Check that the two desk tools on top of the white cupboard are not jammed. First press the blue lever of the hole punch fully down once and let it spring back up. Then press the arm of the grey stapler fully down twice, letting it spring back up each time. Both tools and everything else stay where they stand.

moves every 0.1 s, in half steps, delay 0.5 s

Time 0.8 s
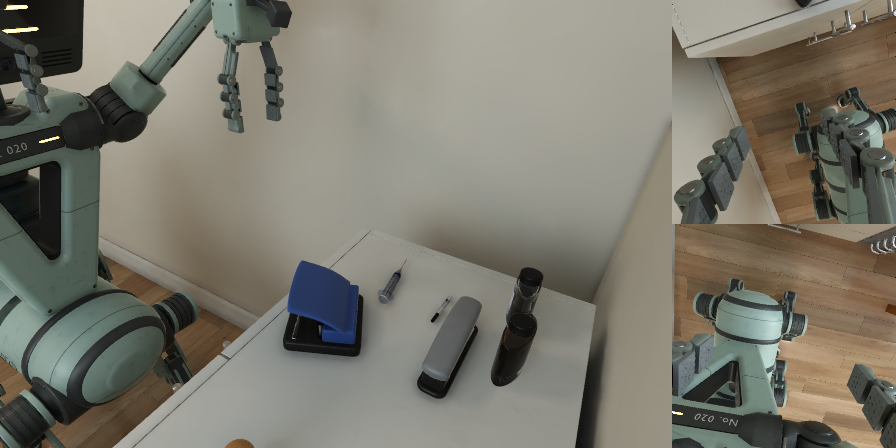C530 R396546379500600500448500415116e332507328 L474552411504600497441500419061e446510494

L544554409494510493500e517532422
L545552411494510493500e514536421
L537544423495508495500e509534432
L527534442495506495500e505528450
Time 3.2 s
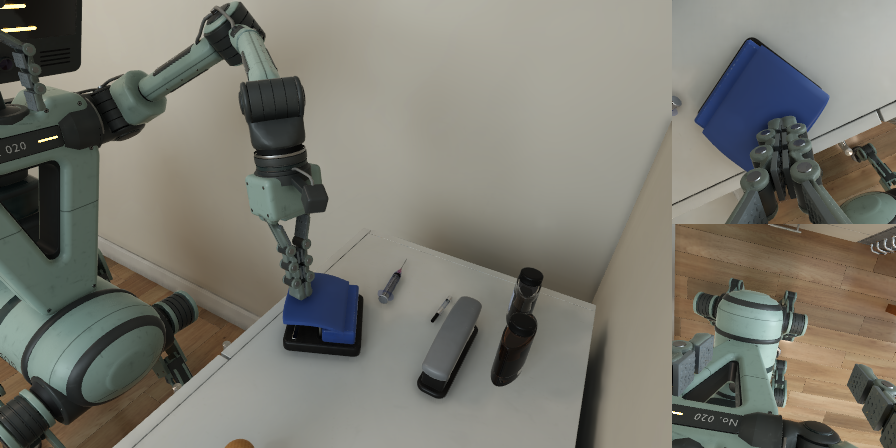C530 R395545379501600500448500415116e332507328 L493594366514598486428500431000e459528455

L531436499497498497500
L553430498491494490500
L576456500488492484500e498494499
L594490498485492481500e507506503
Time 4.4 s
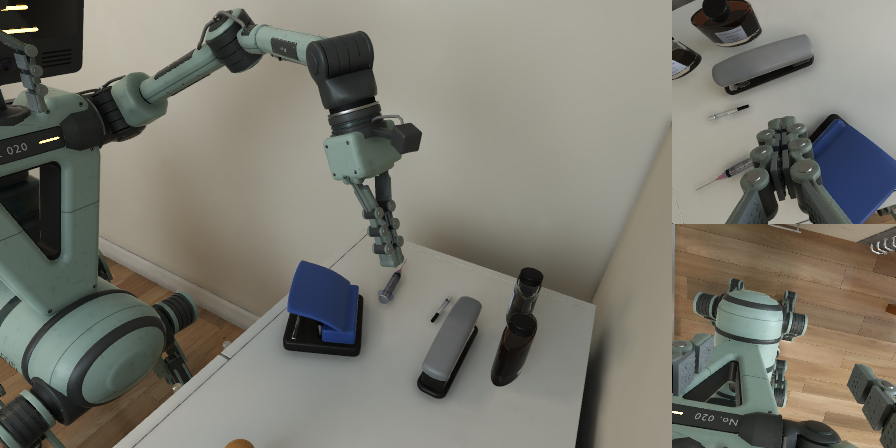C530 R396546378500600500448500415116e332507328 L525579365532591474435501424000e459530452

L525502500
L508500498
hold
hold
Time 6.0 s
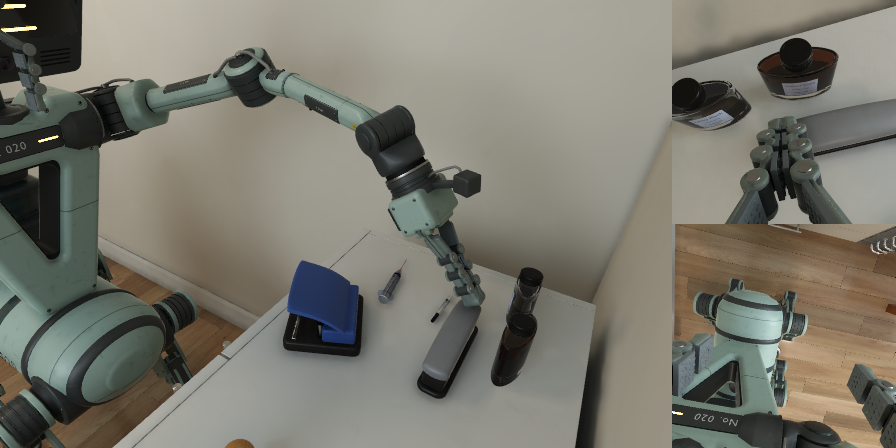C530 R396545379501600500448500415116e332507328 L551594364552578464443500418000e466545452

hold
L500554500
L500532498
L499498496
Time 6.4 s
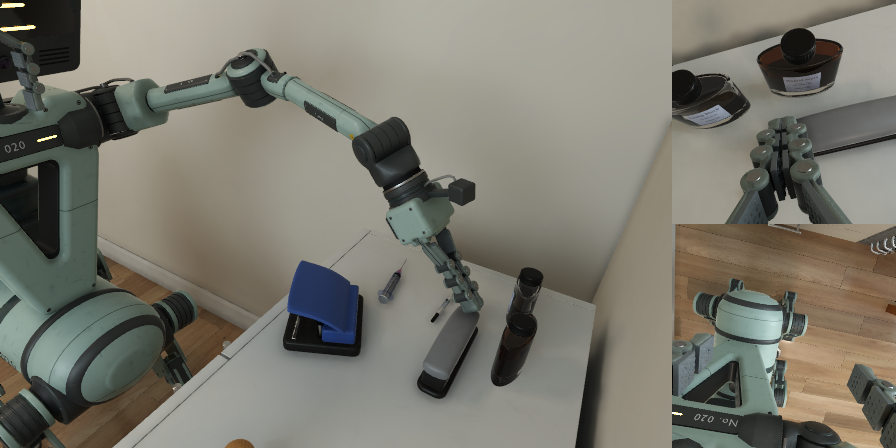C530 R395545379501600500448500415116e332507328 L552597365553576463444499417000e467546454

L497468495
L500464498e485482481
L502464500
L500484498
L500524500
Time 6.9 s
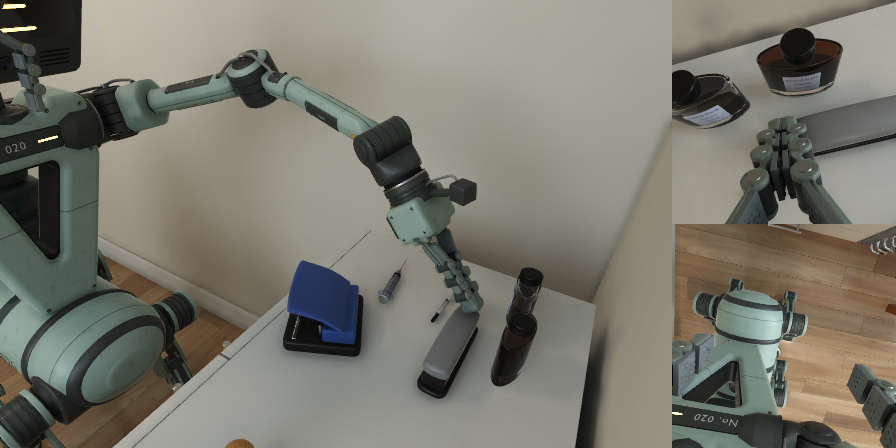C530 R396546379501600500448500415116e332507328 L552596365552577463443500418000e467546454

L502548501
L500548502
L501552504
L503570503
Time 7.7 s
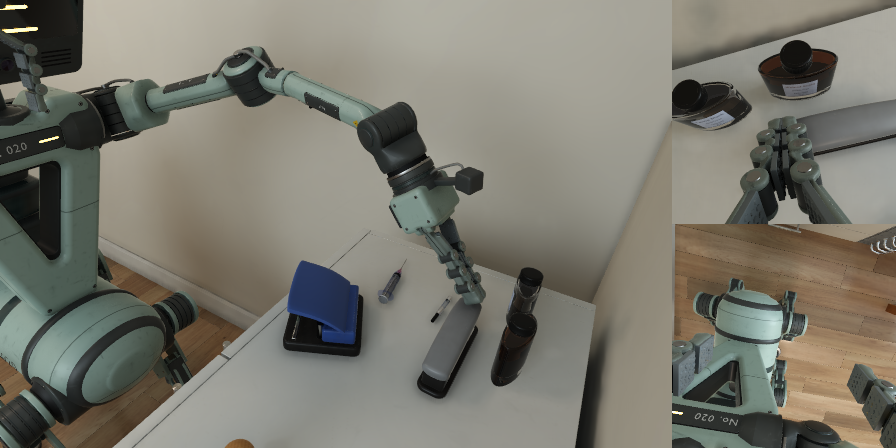C530 R396545379501600500448500415116e332507328 L551593364551578465443500418000e466545452

hold
L500554498508502508540
L500532498508502508540
L499496494506500507540
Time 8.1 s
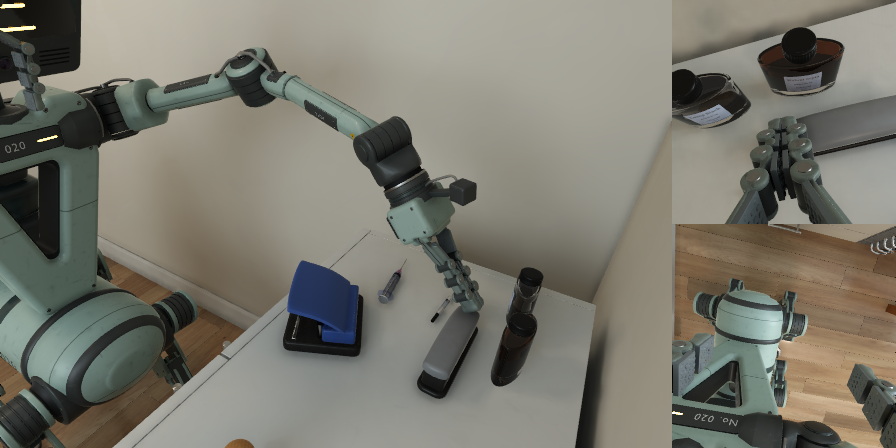C530 R395545379501600500448500415116e332507328 L552597365553576463444499417000e467546454

L497462495505500505540
L494438499505500503540
L489410505500500502540
L470398520500500500540
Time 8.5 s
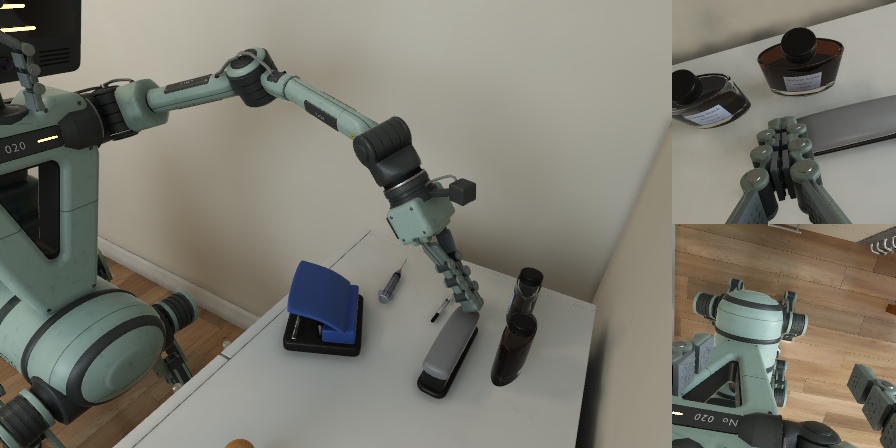C530 R395545379501600500448500415116e332507328 L552597365553577463443500418000e467546454

L452414532500500500540e484432555
L440432543500500500540e483430576
L433444547500500502535e482440578
L443460538
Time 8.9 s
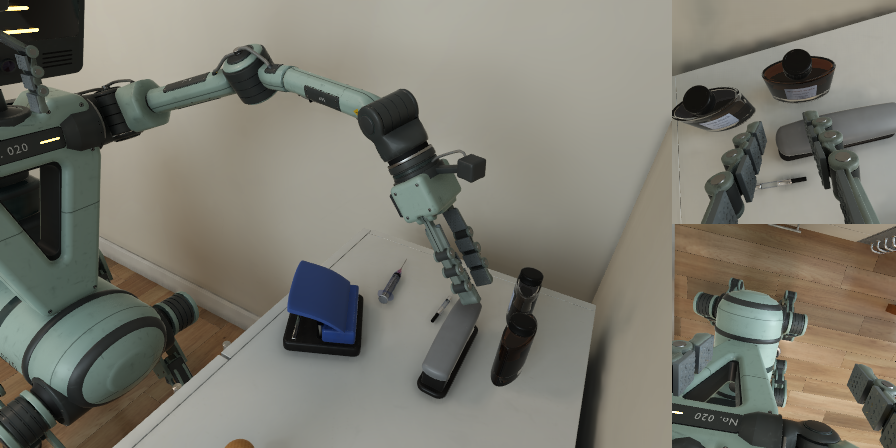C530 R396546378500600500448500415116e332508328 L551585365551579465443500418046e465543451

L461476526
L482492512
L495498505
hold
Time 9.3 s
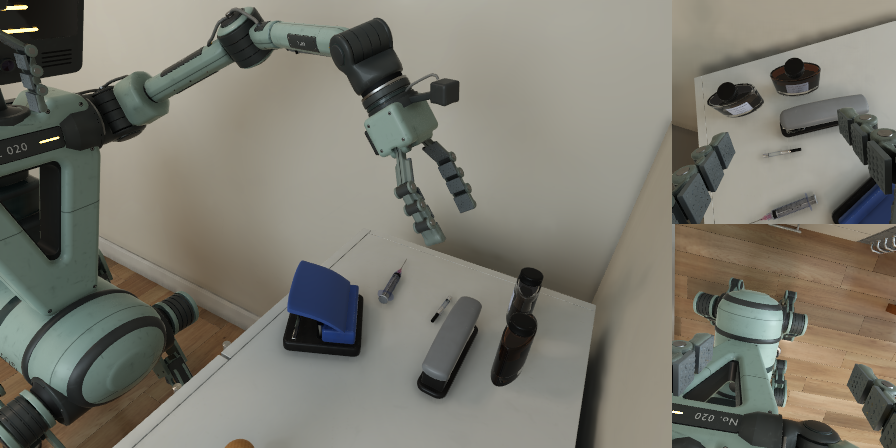C530 R396546378500600500448500415116e332507328 L540567372551578465443500418102e462530462

hold
hold
hold
hold
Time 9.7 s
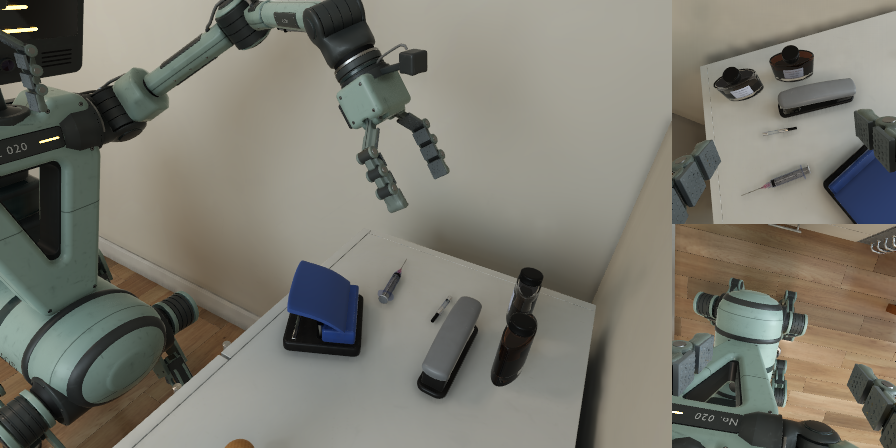C530 R396545379500600500448500415116e332507328 L533562377551579465443500418116e459523472

hold
hold
hold
hold
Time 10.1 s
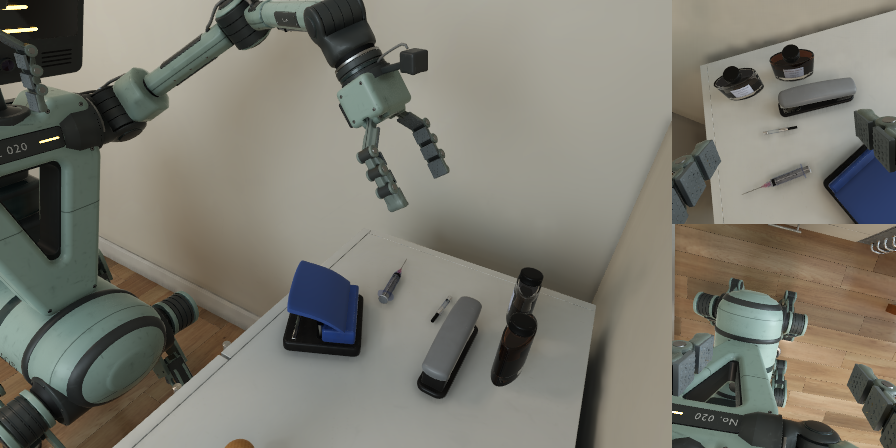C530 R396546378500600500448500415116e332507328 L533562377550579465443500418116e460523472

hold
hold
hold
hold
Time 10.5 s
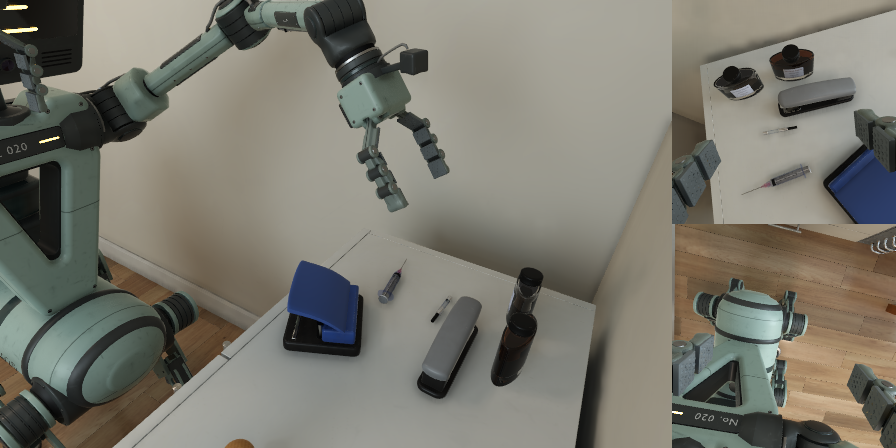C530 R396546378500600500448500415116e332507328 L533562377550579465443500418116e460523472

done
